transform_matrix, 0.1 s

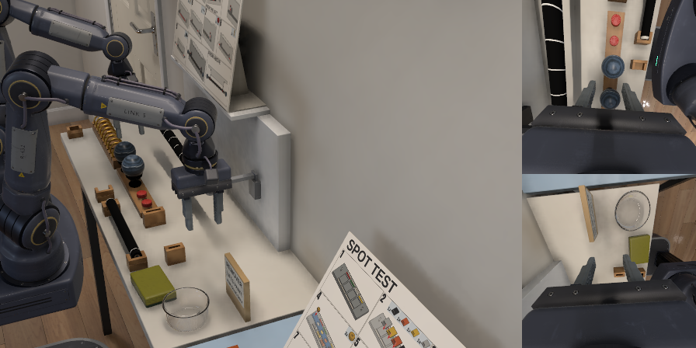R 392 -406 180, -1 0 -100, -100 -1 1, 50. L 365 123 160, 0 -20 -98, -100 0 0, 49. Base. Camera 32 -1609 954, 33 82 -47, 92 -38 -2
right matrix: 0.011 -1.000 -0.008 0.392 -1.000 -0.011 0.002 -0.406 -0.002 0.008 -1.000 0.180; gripper: 0.050
left matrix: 0.003 -1.000 0.000 0.365 -0.981 -0.003 -0.196 0.123 0.196 0.000 -0.981 0.160; gripper: 0.049
base: 0.000 0.000 0.000

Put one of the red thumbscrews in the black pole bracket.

right matrix: 0.011 -1.000 -0.007 0.392 -1.000 -0.011 0.002 -0.406 -0.002 0.007 -1.000 0.180
left matrix: 0.012 -1.000 -0.001 0.361 -0.996 -0.012 -0.090 0.059 0.090 0.002 -0.996 0.140; gripper: 0.044
